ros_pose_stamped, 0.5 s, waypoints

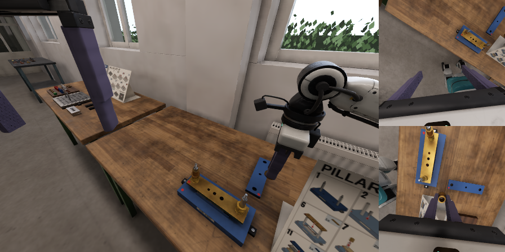R 416 -249 201, 1 -1 -100, 80 -60 1, 23. L 328 178 429, 0 0 -100, 0 -100 0, 128. Base. Camera 159 -2 529, 84 -2 -55, -2 -100 0
right_pose: {position: {x: 0.4161, y: -0.2493, z: 0.2008}, orientation: {x: 0.893, y: 0.450, z: 0.003, w: 0.006}}
right_gripper: {position: 0.0229}
left_pose: {position: {x: 0.3276, y: 0.1780, z: 0.4289}, orientation: {x: -1.000, y: 0.000, z: 0.000, w: 0.000}}
left_gripper: {position: 0.1280}
base: {forward: 0.0000, left: 0.0000, turn_left: 0.000}

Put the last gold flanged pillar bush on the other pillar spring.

right_pose: {position: {x: 0.3740, y: -0.1691, z: 0.2043}, orientation: {x: 0.893, y: 0.450, z: 0.001, w: 0.001}}
right_gripper: {position: 0.0000}
left_pose: {position: {x: 0.3276, y: 0.1782, z: 0.4290}, orientation: {x: -1.000, y: 0.000, z: 0.000, w: 0.000}}
base: {forward: -0.0003, left: 0.0000, turn_left: 0.000}
